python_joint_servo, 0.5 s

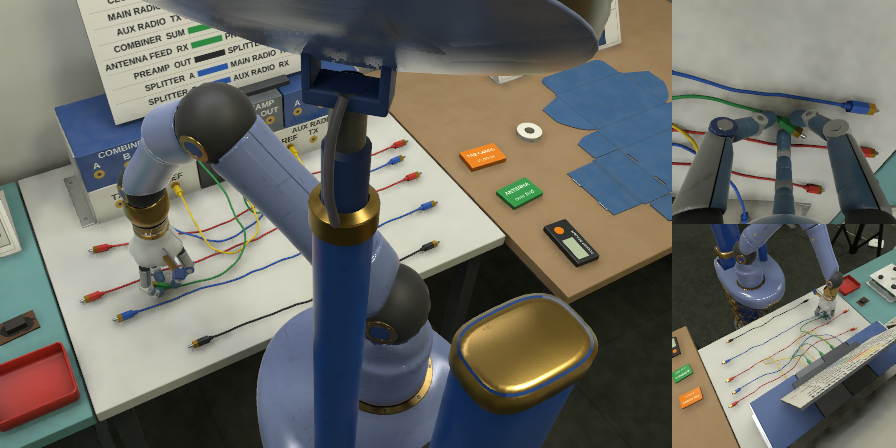R joints -44 38 -17 109 20 35 -53, 443 230 17, 1 2 -100, 38 92 3, 18, tips 0 -18 146, 15 9 148, -14 8 147. Torso joints 505. Base. Camera -390 350 1024, 59 -34 -73, -49 -87 2
arm.servo_j([-0.768, 0.655, -0.297, 1.907, 0.344, 0.609, -0.932])
arm.gripper.move(0.018)
arm.move_thumb(0.000, -0.018, 0.146)
arm.move_index(0.015, 0.009, 0.148)
arm.move_middle(-0.014, 0.008, 0.147)
torso.move(0.505)
base.move(0.000, 0.000, 0.000)

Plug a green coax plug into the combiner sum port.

arm.servo_j([-0.754, 0.651, -0.286, 1.920, 0.353, 0.590, -0.946])
arm.gripper.move(0.000)
arm.move_thumb(0.000, -0.006, 0.140)
arm.move_index(-0.005, -0.003, 0.136)
arm.move_middle(0.003, -0.002, 0.137)
